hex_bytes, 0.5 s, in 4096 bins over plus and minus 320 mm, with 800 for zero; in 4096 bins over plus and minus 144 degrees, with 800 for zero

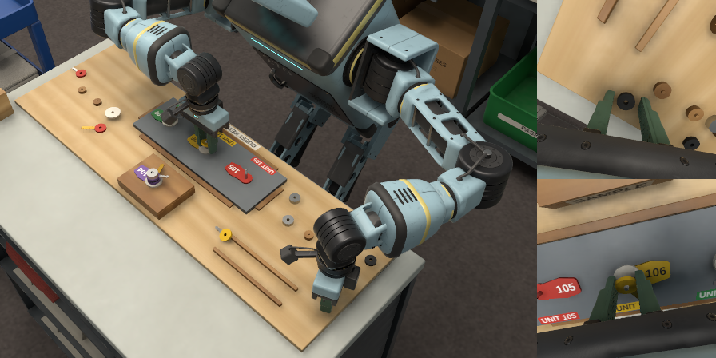R -143 1054 1003, 0 100 0, -74 0 67, 25. L 116 1073 613, -1 100 1, 36 0 93, 34. Base. Camera 1097, 0 76 65, 100 0 0

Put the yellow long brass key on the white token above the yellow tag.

7F2814801800800800DCC800800800800800800B0B800800800
